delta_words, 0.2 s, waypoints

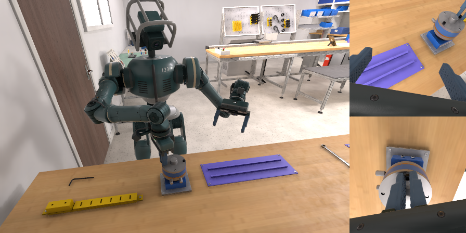R -63 473 507, 0 100 0, -44 0 90, 8. L 213 410 639, -41 58 -71, -86 1 51, 110. Base. Camera 604, -2 48 87, 100 4 0

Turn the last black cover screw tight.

R right 0 cw 36 close 8 L right 0 tipaway 0 B499500500
